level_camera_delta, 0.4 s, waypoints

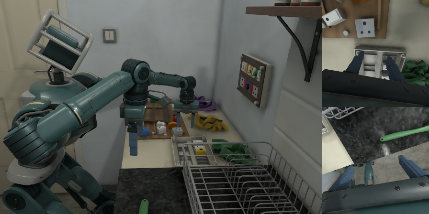R -64 368 678, 0 100 0, -6 0 -100, 110. L 127 526 1135, 0 100 0, 99 0 -12, 54. Base. Camera 617, 1 36 93, 100 -2 0

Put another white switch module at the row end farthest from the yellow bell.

R500500500 L388507623499536501500 B500500500
